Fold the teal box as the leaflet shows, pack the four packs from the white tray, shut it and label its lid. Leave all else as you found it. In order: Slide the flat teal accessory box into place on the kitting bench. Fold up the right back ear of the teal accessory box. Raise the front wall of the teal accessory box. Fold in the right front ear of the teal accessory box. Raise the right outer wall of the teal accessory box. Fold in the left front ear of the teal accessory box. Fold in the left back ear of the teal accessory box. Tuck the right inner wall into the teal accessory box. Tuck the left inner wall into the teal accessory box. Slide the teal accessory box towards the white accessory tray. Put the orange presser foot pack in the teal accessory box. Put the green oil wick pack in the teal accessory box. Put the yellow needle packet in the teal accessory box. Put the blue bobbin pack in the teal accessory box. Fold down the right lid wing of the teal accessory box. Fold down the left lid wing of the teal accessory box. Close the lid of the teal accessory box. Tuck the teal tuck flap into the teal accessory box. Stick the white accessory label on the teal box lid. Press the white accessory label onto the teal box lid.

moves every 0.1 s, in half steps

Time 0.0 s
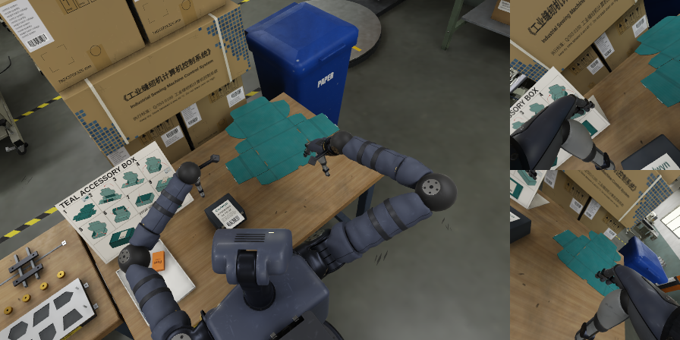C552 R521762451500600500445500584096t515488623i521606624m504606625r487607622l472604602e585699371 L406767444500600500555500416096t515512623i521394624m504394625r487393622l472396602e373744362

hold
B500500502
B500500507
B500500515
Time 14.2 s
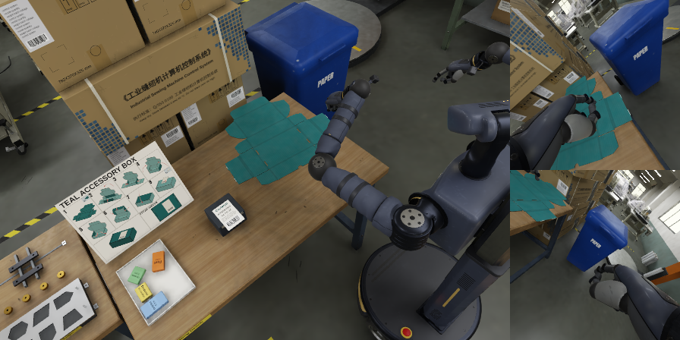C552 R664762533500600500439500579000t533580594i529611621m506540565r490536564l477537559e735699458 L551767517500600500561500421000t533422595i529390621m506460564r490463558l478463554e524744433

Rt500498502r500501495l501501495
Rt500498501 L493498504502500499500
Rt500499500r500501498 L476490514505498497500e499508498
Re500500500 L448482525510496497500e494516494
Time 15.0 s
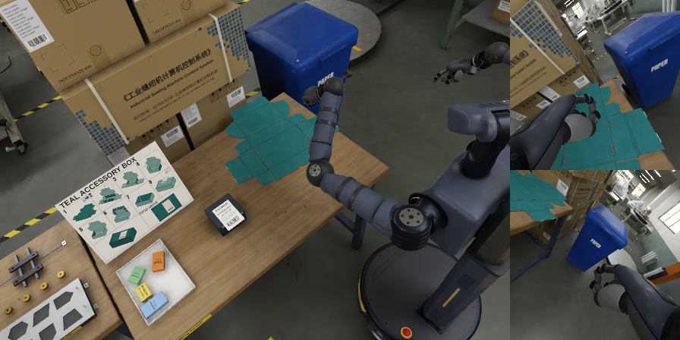C552 R664762533500600500439500579000t533578594i529610621m506540564r490538559l478538554e735699458 L524762526504599514567508426000t533422595i529390621m506460564r490463558l478463554e521751430

L296530497514480504500e482546473
L286556472506478506500e486546476
L290580447499478510500e490552474
L311598426494480510500e486550471
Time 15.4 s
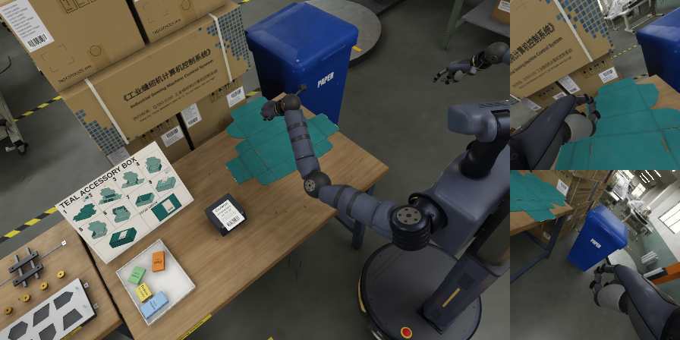C552 R664762533500600500439500579000t533578594i529610621m506540564r490538559l478538554e735699458 L479773521498598518577513437000t533422595i529390621m506460564r490463558l478463554e518760425

L340606417489482509500e488542470
L372602417486486508500e492536474
L407586429487490505500e496528481
L440562447489494504500e497518486
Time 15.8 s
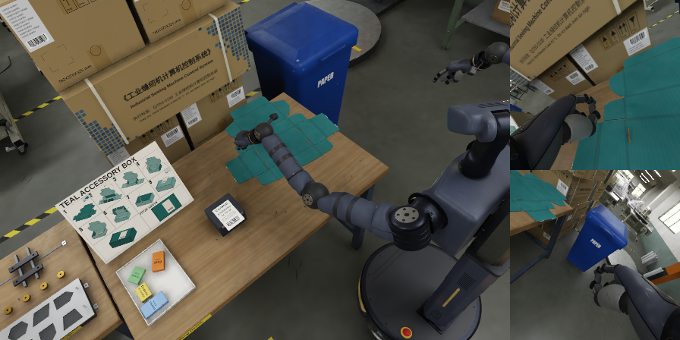C552 R664762533500600500439500579000t533578594i529610621m506540564r490538559l478538554e735699458 L451794503493599509582511444000t533422595i529390621m506460564r490463558l478463554e517768419

L470534471493496504500e500512491
L491512489e499506498
hold
hold
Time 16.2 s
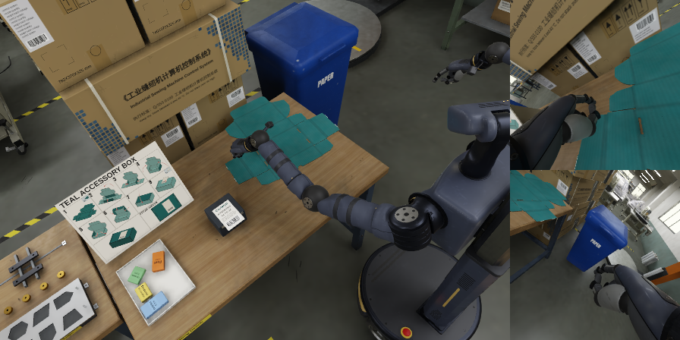C552 R664762533500600500439500579000t533578594i529610621m506540564r490538559l478538554e735699458 L447799499491599505583510445000t533422595i529390621m506460564r490463558l478463554e516769418

hold
hold
hold
L501498502
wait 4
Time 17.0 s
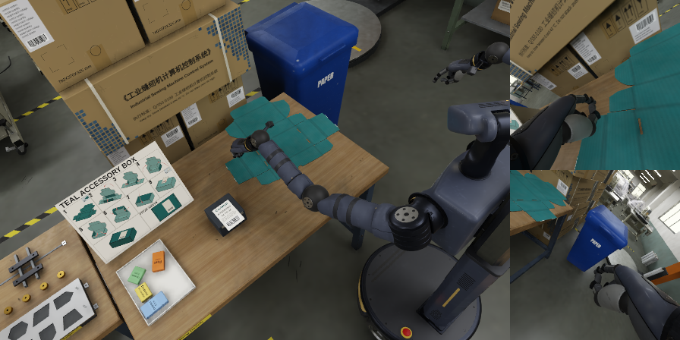C552 R664762533500600500439500579000t533578594i529610621m506540564r490538559l478538554e735699458 L447798499491599505583511445000t533422595i529390621m506460564r490463558l478463554e516769418

R498500504
R497500511501498502500
R496500516504496502500e508520514
R493502520504496502500e509528520
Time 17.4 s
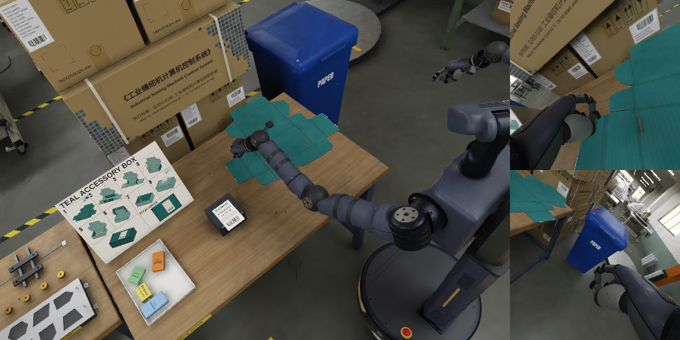C552 R663762536499600502438498578000t533578594i529610621m506540564r490538559l478538554e735701460 L447798499491599505583510445000t533422595i529390621m506460564r490463558l478463554e516769418

R493502527505496504500e509532527
R489502534506496503500e509538532
R485504538507494505500e507544537
R483506542507494505500e505548541
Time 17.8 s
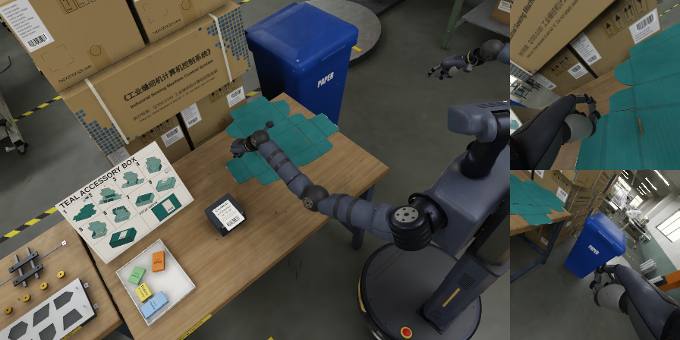C552 R660763544495600506435493576000t533578594i529610621m506540564r490538559l478538554e737709467 L447798499491599505583510445000t533422595i529390621m506460564r490463558l478463554e516769419

R481506548508494507500e502554545
R476508551508494507500e499564551
R471510554508494507500e492566555
R466512558508494507500e488570555
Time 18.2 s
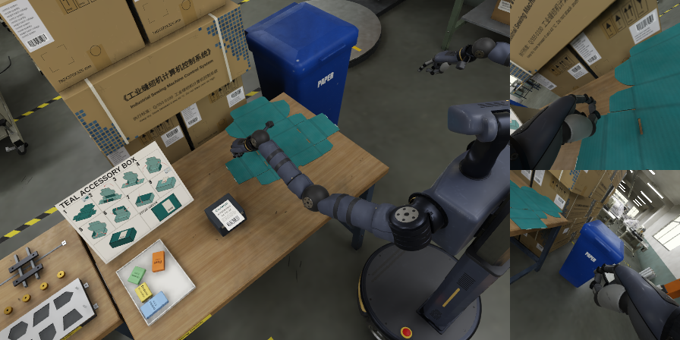C552 R655765555490599511432485572000t533578594i529610621m506540564r490538559l478538554e737723478 L447798499491599506583511445000t533422595i529390621m506460564r490463558l478463554e516769418

R462518559508494507500e480576558
R456520560508494507500e472580560
R450522558508496507500
R443526558507496508500
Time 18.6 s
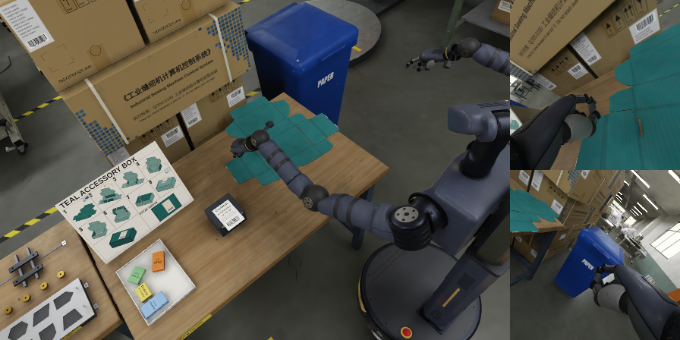C552 R644769568484597516430477568000t533578594i529610621m506540564r490538559l478538554e730740492 L447798499491599505583511445000t533422595i529390621m506460564r490463558l478463554e516769418

R437528555506496506500
R428532551506496506500
R420534546503496505500
R413536538502496503500
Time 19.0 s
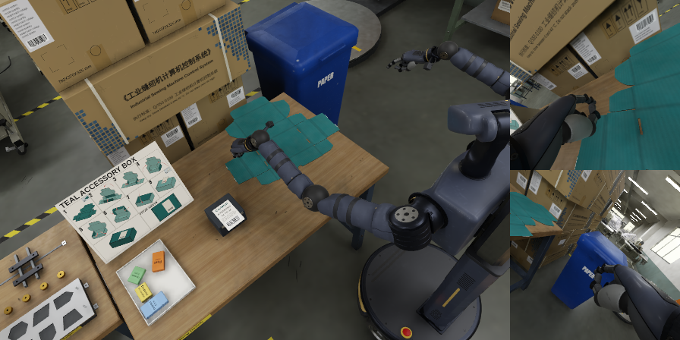C552 R628777579479596517429473565000t533578594i529610621m506540564r490538559l478538554e715757504 L447798499491599505583511445000t533422595i529390621m506460564r490463558l478463554e516769418

R405536531501496502500e408562541
R398536524499496503500e401560536
R393536515498494501500e397554529
R392536504499494498500e395546521
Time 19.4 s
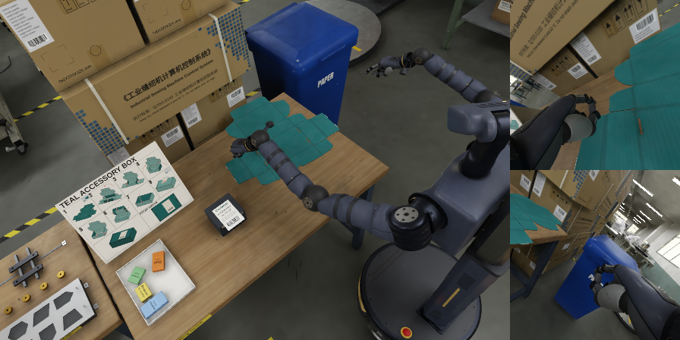C552 R605785583478596515427474563000t533578594i529610621m506540564r490538559l478538554e694769511 L447799499491599505583511445000t533422595i529390621m506460564r490463558l478463554e516769418

R389534495499494498500e393538515
R388532486496492498500e394532508
R387530479497490495500e395524502
R389526471497490495500e399518496
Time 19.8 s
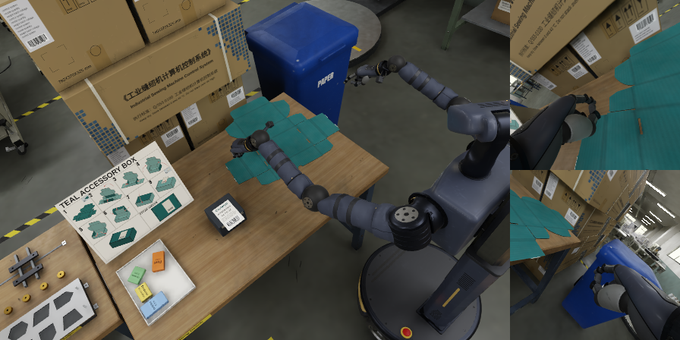C552 R581792580480597511422478558000t533578594i529610621m506540564r490538559l478538554e670776513 L447798499491599505583511445000t533422595i529390621m506460564r490463558l478463554e516769418

R394522464497490495500e403514491
R400520458497490495500e410510487
R405516455499490494500e415506484
R413512453499490494500e423502482
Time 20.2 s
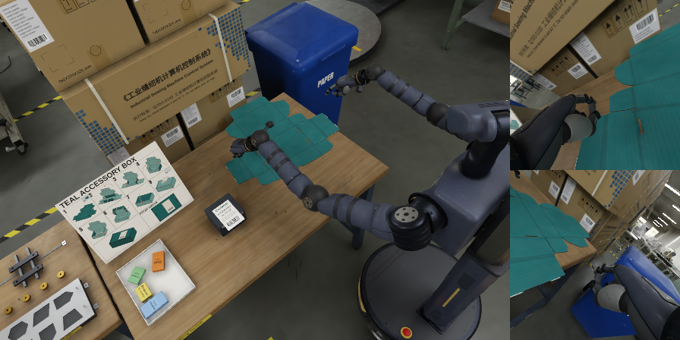C552 R559796570484598507417483552000t533578594i529610621m506540564r490538559l478538554e650778510 L447798499491599505583511445000t533422595i529390621m506460564r490463558l478463554e516769418

R422510452499490494500e429500481
R431508456499492494500e438496480
R441506458499492494500e446496482
R450504462500492496500e456496484
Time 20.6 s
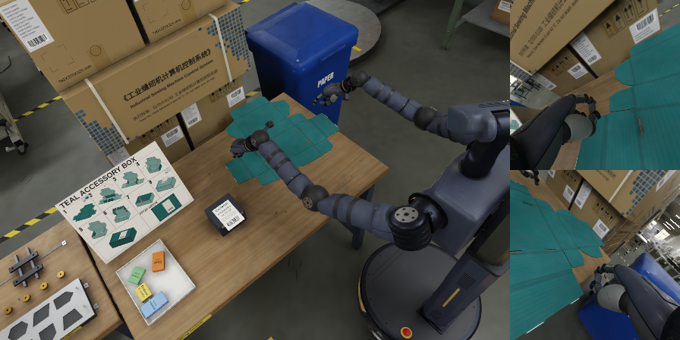C552 R545798560488599505413488547000t533578594i529610621m506540564r490538559l478538554e636778506 L447799499491599505583510445000t533422595i529390621m506460564r490463558l478463554e516769418

R459502468500494496500e464494486
R469502474501496497500e473496490
R480502481501496497500e481500490
R490502490
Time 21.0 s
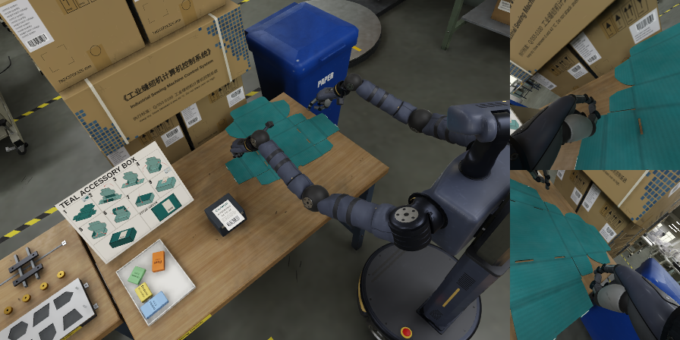C552 R539798555491599505411490544000t533578594i529610621m506540564r490538559l478538554e630777503 L447798499491599505583510445000t533422595i529390621m506460564r490463558l478463554e516769418

hold
hold
hold
hold
R500524500 L502524499
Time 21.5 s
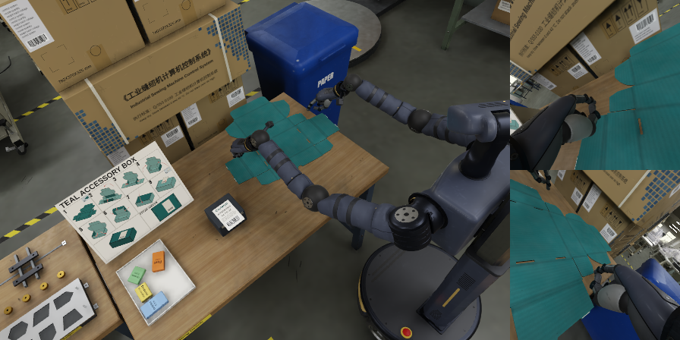C552 R539799555490599505411489544000t533578594i529610621m506540564r490538559l478538554e629777503 L447799499491599506583511445000t533422595i529390621m506460564r490463558l478463554e516769419

R502548499 L502548499
R502554499 L500554500
R500542500 L500544500
R500532500 L502534499
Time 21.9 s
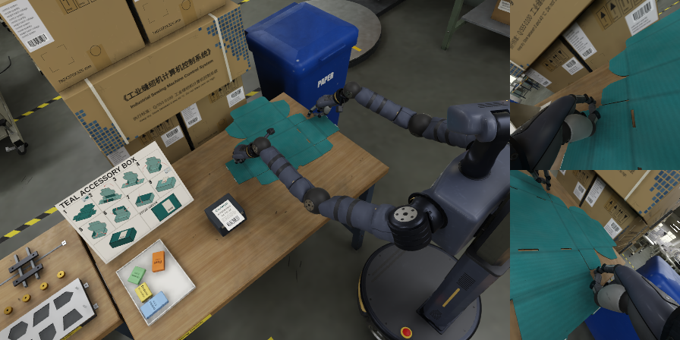C552 R539809555491599505411490544000t533578594i529610621m506540564r490538559l478538554e630781501 L447809499491599505583510445000t533422595i529390621m506460564r490463558l478463554e518773418

R502524499 L502524499
R502514499 L499514498
hold
Ri500498501
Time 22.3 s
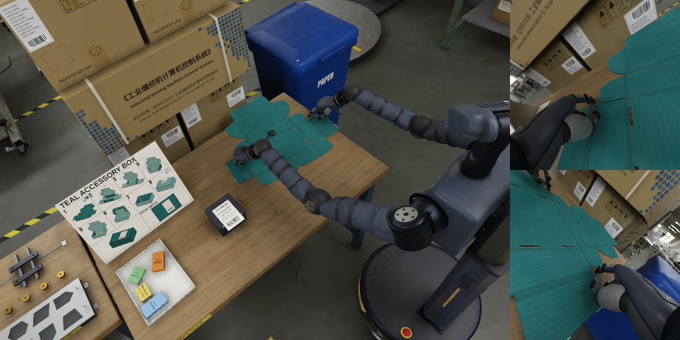C552 R539811555490599505411488544000t533578594i529612621m506540564r490538559l478538554e631782500 L447811499490599506583512445000t533422595i529389621m506460564r490463558l478463554e518774418

Ri500497501
L502506499
R505504497i500496501 L511504499
R509500492 L520500498i501502501
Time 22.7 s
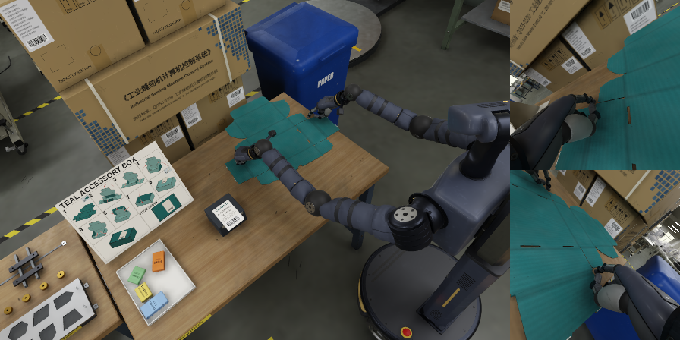C552 R540811554490599505411488544000t533578594i529612620m506540564r490538559l478538554e631783501 L449811499490599506583512445000t533422595i528388621m506460564r490463558l478463554e518775417

R515500489 L521500493499502498500
R519502489499498498500i499496502 L522500485499506498500i501504501
R526502485499496498500i499496502 L526500476499510498500
R536502482499496498500 L531502469499514498500i500504501
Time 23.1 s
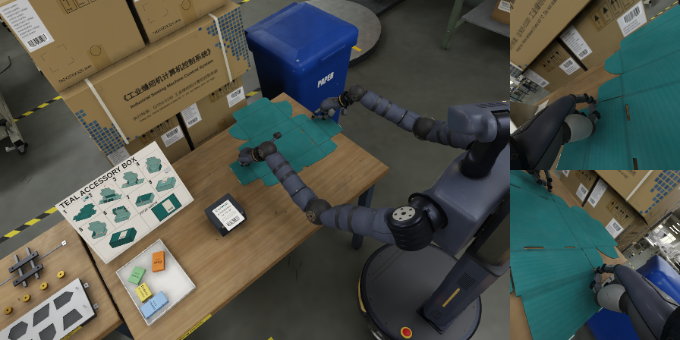C552 R544811552490599505410489542000t533578594i528610621m506540564r490538559l478538554e636786501 L454811496491599507580511441000t533422595i530390621m506460564r490463558l478463554e518782412

R546502476499494498500 L541502458499518498500
R555502471499492498500 L547500450499520498500i499503501
R558502469499492498500 L551500448499522498500
R558502469499492498500i500496501 L551502448499524498500
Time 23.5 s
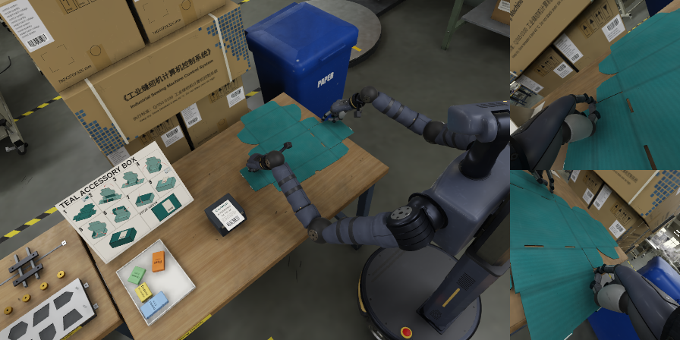C552 R556811546489599505408488538000t533578594i528610621m506540564r490538559l478538554e647793500 L464811485492599508570511430000t533422595i529391621m506460564r490463558l478463554e519792399

R558504469499492498500 L549502449499524498500
R561504470498492497500i501497501 L549502449499522498500
R560504468496492498500 L550502451499522498500
R560504468497492499500 L550502451499524498500
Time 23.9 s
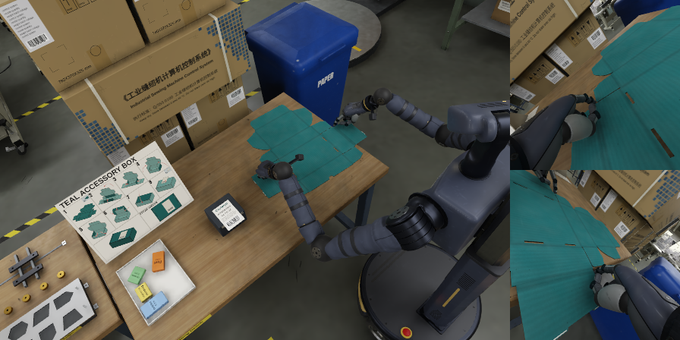C552 R569811539490599504406489533000t533578594i529607622m506540564r490538559l478538554e659798499 L475811474494599509557511419000t533422595i529391621m506460564r490463558l478463554e519799385

R558502469500492500500i500501500 L550502451497524499500i500502501
R558504469499492498500i500503499 L549502449497524499500
R560504468499490498500 L550502451499524498500
R560504468500490500500 L551502452499524498500
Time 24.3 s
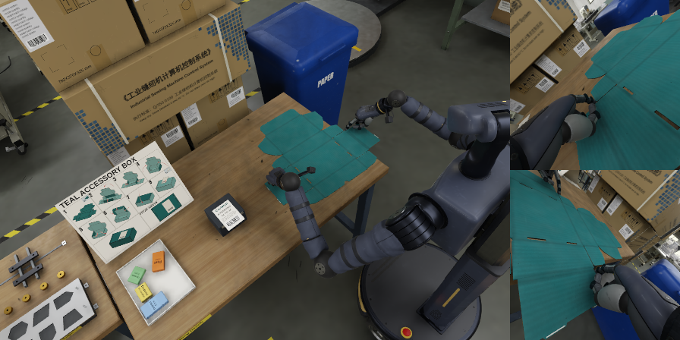C552 R582812532490599503404489526000t533578594i529610621m506540564r490538559l478538554e673801496 L487811464495599510542511410000t533422595i529390621m506460564r490463558l478463554e520802371

R560502468500492500500 L553502451499524498500
R558500469499492498500 L552502450499524498500
R558500469499492498500 L551502452499524498500
R560500468497492499500 L551502452497524499500i500503502
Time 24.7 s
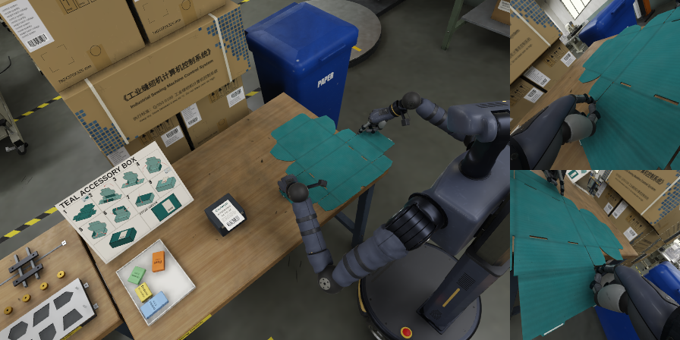C552 R595812525490599503403489521000t533578594i529610621m506540564r490538559l478538554e687801492 L498811453497599511525511404000t533422595i528390621m506460564r490463558l478463554e522802358

R562500467498492501500 L552500454497524499500
R562500467500492500500 L552502454499526498500
R561500465499492498500 L551502452499526498500
R559500466499492498500 L552502454499524498500i500504501
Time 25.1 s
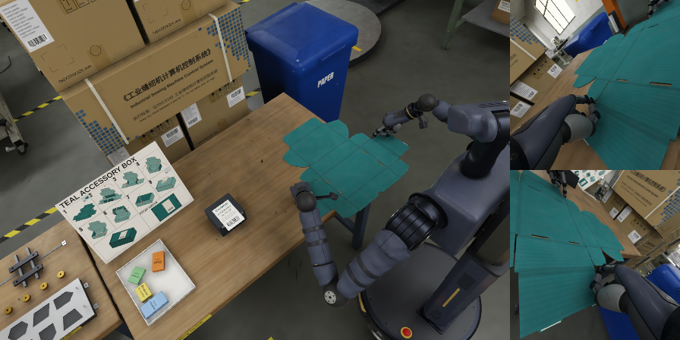C552 R608812518490599502402490515000t533578594i529610621m506540564r490538559l478538554e702798487 L510810443499599511506511401000t533422595i528390622m506460564r490463558l478463554e525800346

R554500469500492500500 L548502459497522499500
R544500477500492500500 L538502467497518499500i501504501
R523500492 L512500481499512498500i501501500
R501492506 L484496493
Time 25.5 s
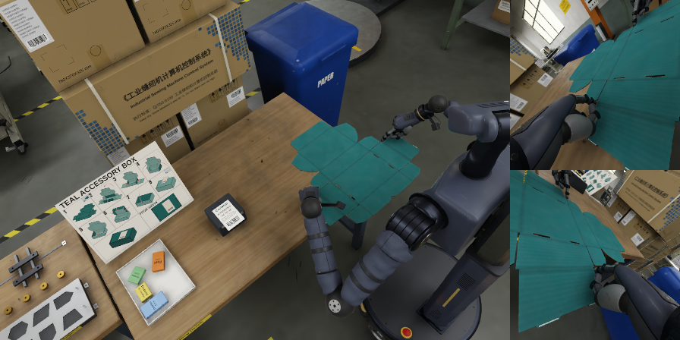C552 R616812514489599502401489510000t533578594i529610621m506540564r490538559l478538554e712795483 L516810437501599511495511401000t533422595i529392622m506460564r490463558l478463554e526798338

R496470521 L466478501i501500500
R500450528 L463460503498500501500i500499499
R502462520 L476466502i500498499
hold
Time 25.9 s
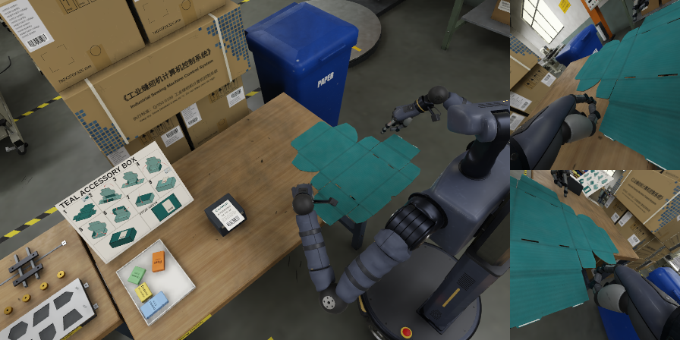C552 R615804519490599501401489510000t533578594i529610621m506540564r490538559l478538554e710792488 L510804437500599510495510401000t533422595i529391621m506460564r490463558l478463554e522795340

hold
R500500500
L500500500
hold
R500490500 L500488500
R500472500 L500470500
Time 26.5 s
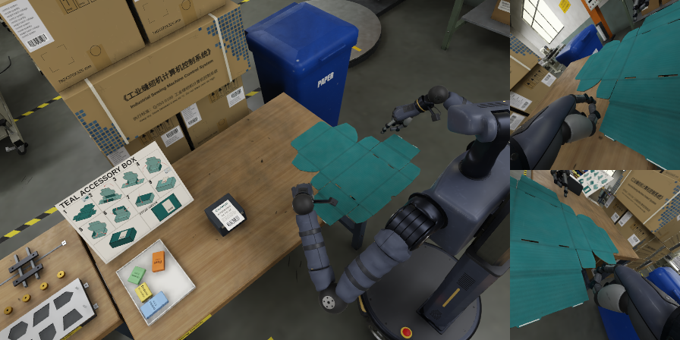C552 R615804519490599501401489511000t533578594i529610621m506540564r490538559l478538554e710792488 L510803437500599510495510401000t533422595i529390621m506460564r490463558l478463554e521794340

R500468500 L499468498
R500482500
L500496500
hold
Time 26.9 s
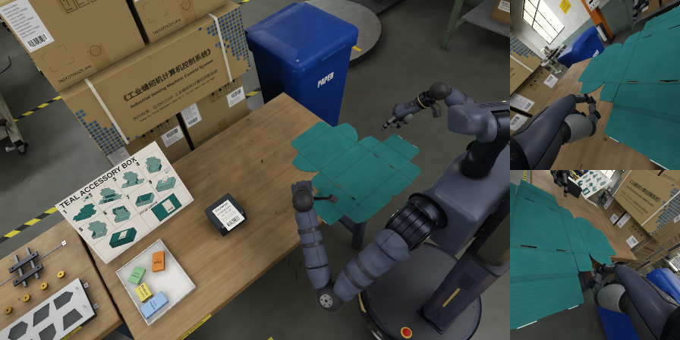C552 R615799519490599501401490511000t533578594i529610621m506540564r490538559l478538554e709790490 L510799437500599510495510401000t533422595i529390621m506460564r490463558l478463554e519793341

hold
B500500504
B500500518
B500500536
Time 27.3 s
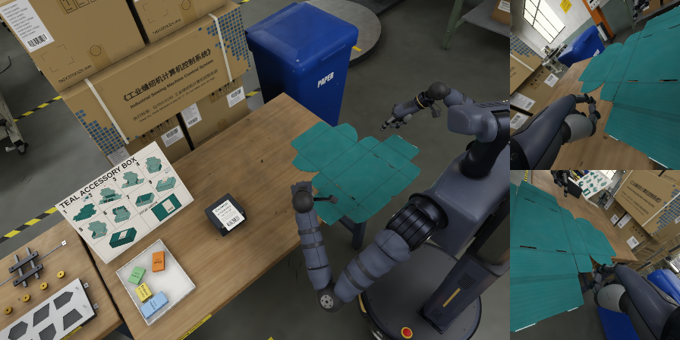C552 R613799518489599501401489509000t533578594i529610621m506540564r490538559l478538554e707790492 L509799435500599510497510401000t533422595i529390621m506460564r490463558l478463554e520793339

L498502497 B500500552
R496498498 B500500560
B500500561
R500500500 B500500554
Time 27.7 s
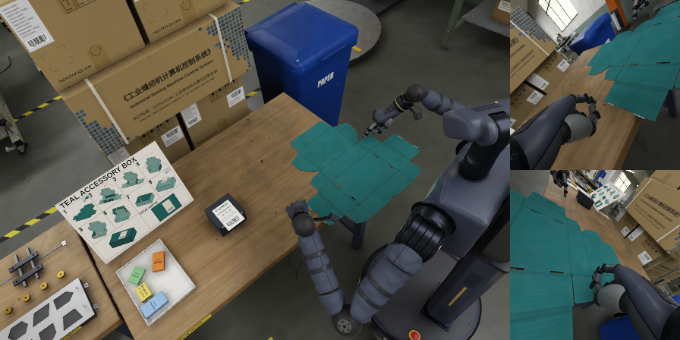C552 R591799513489599499401489492000t533578594i529610621m506540564r490538559l478538554e688790503 L503799413499599510514510401000t533422595i529390621m506460564r490463558l478463554e531793320

B500500542
B500500524
R503500501 B497500508
R504500502 L502498503 B488500499
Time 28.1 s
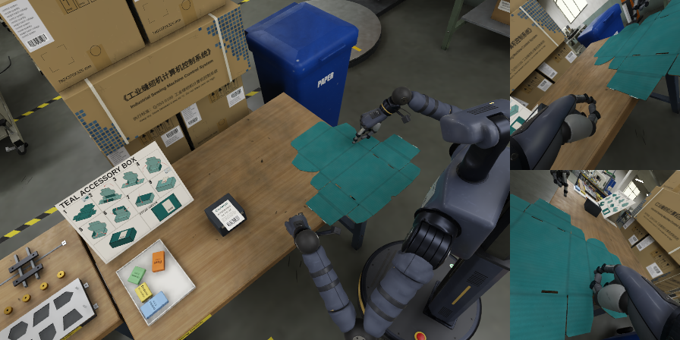C552 R581799509490599499402490483000t533578594i529610621m506540564r490538559l478538554e679790507 L502800402498599510522510403000t533422595i529390621m506460564r490463558l478463554e537793311

B479500498
B479500499
L502498496 B488500498
B497500490
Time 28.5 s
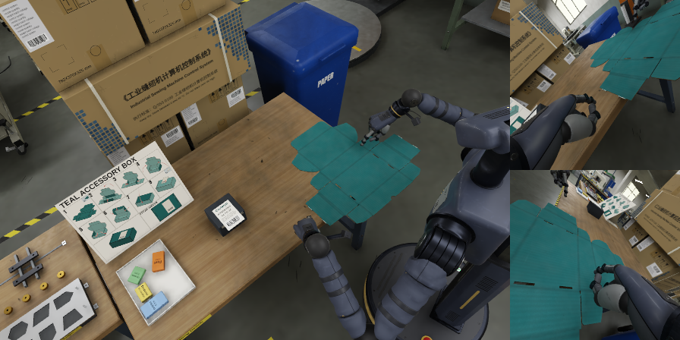C552 R589799504489599499402489484000t533578594i529610621m506540564r490538559l478538554e686790502 L509799397497599510521511403000t533422595i529390621m506460564r490463558l478463554e543793308

B501500474
R499502503 L499502505 B501500456
R506498499 B500500443
B500500438
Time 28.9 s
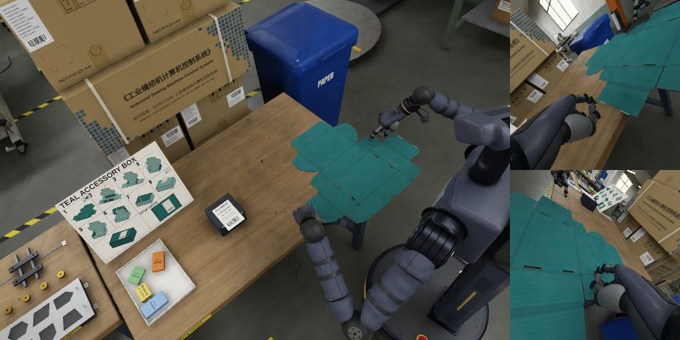C552 R602799510490599500401490495000t533578594i529610621m506540564r490538559l478538554e699790496 L510799413499599510510510401000t533422595i529390621m506460564r490463558l478463554e534793320

B500500440
B500500448
R500500500 B500500462
B500500480
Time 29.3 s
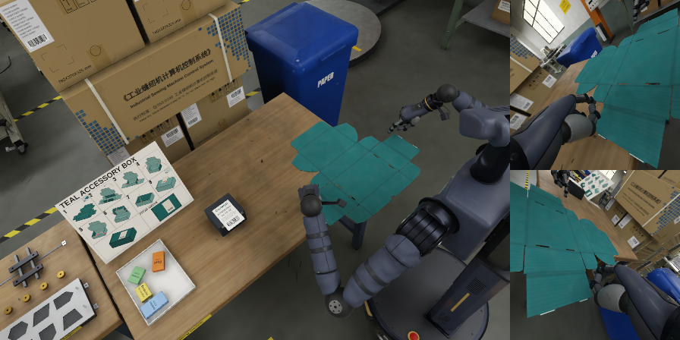C552 R622799514489599501401489511000t533578594i529610621m506540564r490538559l478538554e716790485 L516799434500599510494510401000t533422595i529390621m506460564r490463558l478463554e525793337

R497500499
L496500498
hold
hold
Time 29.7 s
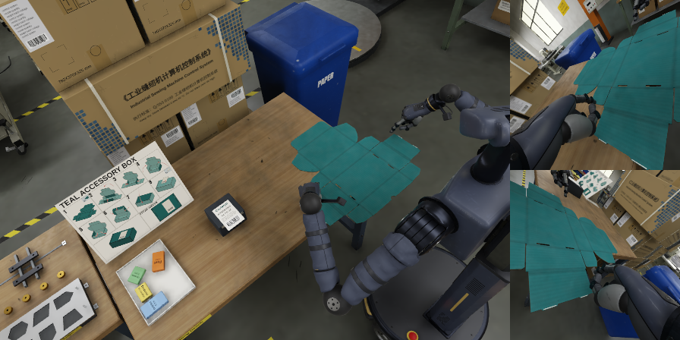C552 R623799514490599502401489512000t533578594i529610621m506540564r490538559l478538554e717790485 L516799434501599510493510401000t533422595i529390621m506460564r490463558l478463554e524793338

hold
hold
R497502502501498502500 L505502504502500499500
R487510517500490512500 L532508528509504500500
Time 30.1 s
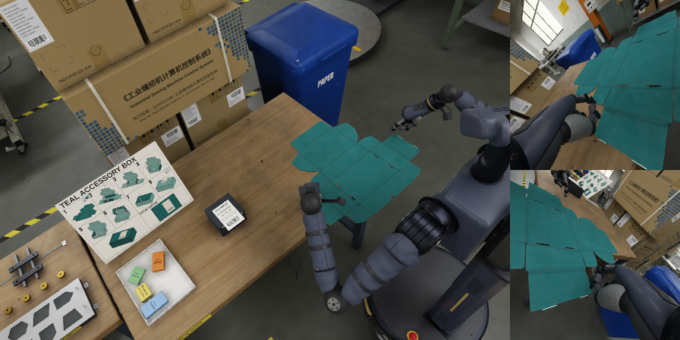C552 R623800514489599502401489511000t533578594i529610621m506540564r490538559l478538554e716790484 L517799435501599511493511401000t533422595i529390621m506460564r490463558l478463554e525793338

R477520532499482523500 L562516552519506501500
R473528538498480529500 L577520562522508499500
R475532537499478531500 L580520560521508497500
R478534533501478530500 L581518557521508497500e548552532
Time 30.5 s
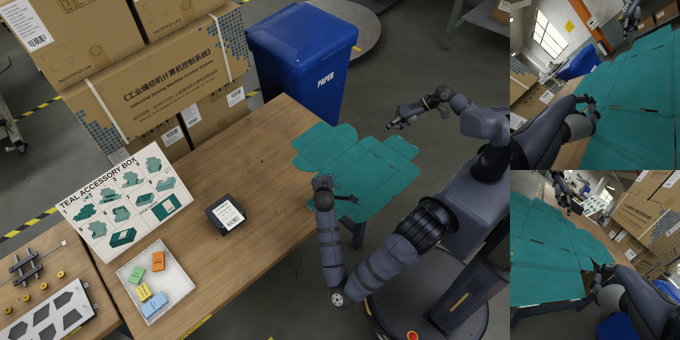C552 R617805522470595497405470497000t533578594i529610621m506540564r490538559l478538554e712796482 L532803447502597525488525404000t533422595i529390621m506460564r490463558l478463554e531802344

R482536529501480530500 L584518554524508498500e556552530
R485540527498486533500 L585516553524508498500e557548527
R487546526498490536500 L586512550521504497500e560546528
R488552523495494535500 L593510541512492498500e579550538
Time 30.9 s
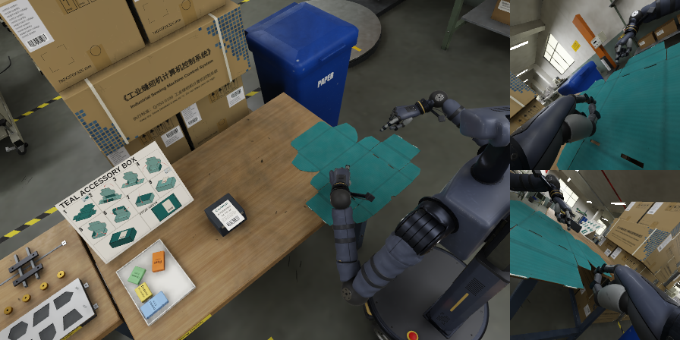C552 R612813527448585491416447487000t533578594i529610621m506540564r490538559l478538554e704804478 L550806460506591540484541410000t533422595i529390621m506460564r490463558l478463554e543813351

R490556519495494535500 L598508531504478500500e604554544
R492554518495492535500 L603504519503470501500
R493552516495492535500 L602506509500468500500e618534525
R484548509494490533500 L589514502500468500500e595520508
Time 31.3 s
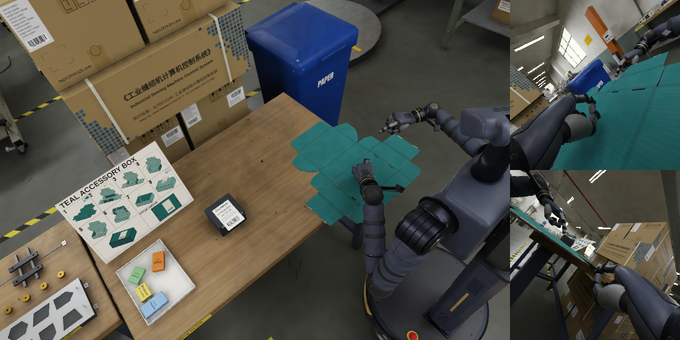C552 R610824531428567484434426486000t533578594i529610621m506540564r490538559l478538554e693810475 L572808465498591542502542409000t533422595i529390621m506460564r490463558l478463554e568823359

R470546501495486531500 L572524501501468502500e571510496
R456538488494484529500 L543532499501474502500e534502487
R444528474493484527500 L516534500500484500500e497496483
R429518460492486523500 L502534499e473494485
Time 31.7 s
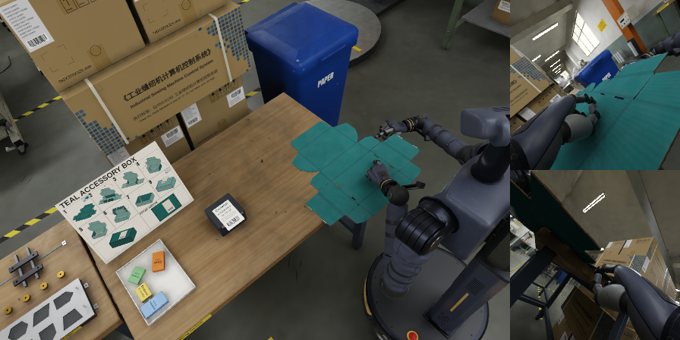C552 R601832528417548472455412485000t533578594i529610621m506540564r490538559l478538554e677811479 L583814465490590542519543412000t533422595i529390621m506460564r490463558l478463554e576824357

R416510449494488517500 L497530499e476496486
R412506442495490515500 L497524499e490498490
R416502446495490515500 L497520502497500502500
R438488468493488511500 Lt500504505i499503502
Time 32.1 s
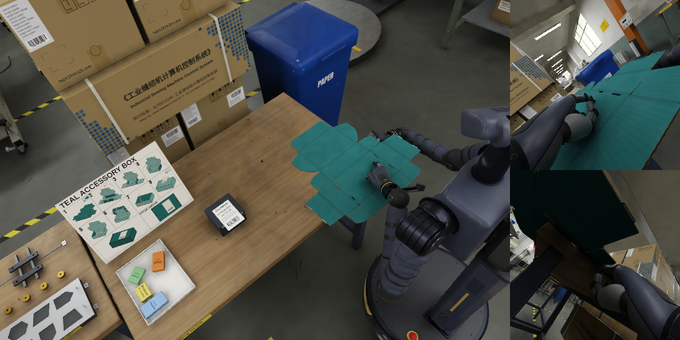C552 R582832516414535463468406486000t533578594i529610621m506540564r490538559l478538554e663811477 L583816465491590544519545413000t533418589i529387620m506460564r490463558l478463554e573823355

R464472493492484507500 Lt499505506i499504502
R482462505496482500500 Li499505502
R485458506500480491500 Lt500506507
R490458503502482480500 Lt500507508
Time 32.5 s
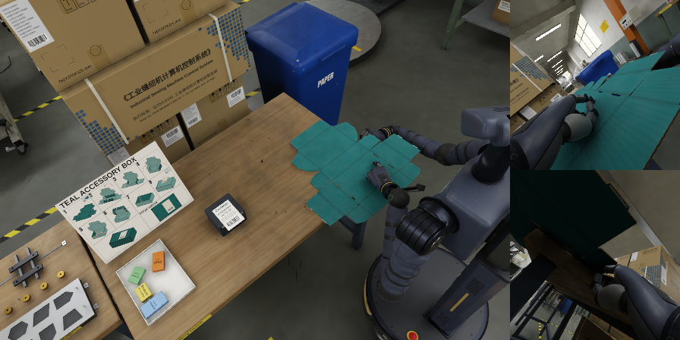C552 R578825515419532451471405485000t533578594i529605623m506540564r490538559l478538554e657806482 L583816465490589544519545413000t532418590i528387620m506460564r490463558l478463554e573823355

R496458500506482471500i500506498 Lt500508509i501506502
R507466500507482468500 Lt500509509
R513468502506482467500i500506498 Lt500508509i500509503
R513470499508482466500 Lt500507507i500509503
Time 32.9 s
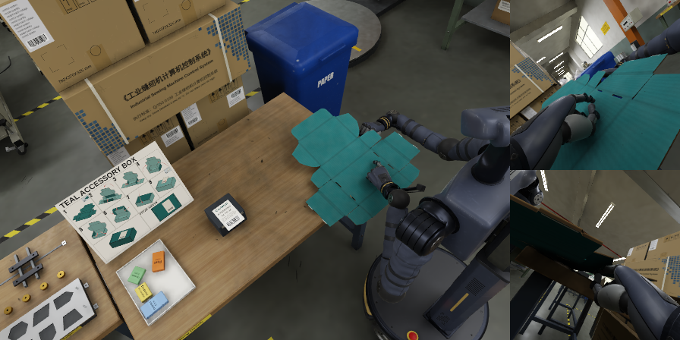C552 R579818514436551443454415476000t533578594i528607623m506540564r490538559l478538554e660804486 L583815465490588546519547414000t532422594i529386619m506460564r490463558l478463554e573823354

R512468498508482466500i501506497
R510470497508484466500 Lt501506505i500508503
R510472497508486466500
R510472497507486464500i503508497 Lt501504503i500509504
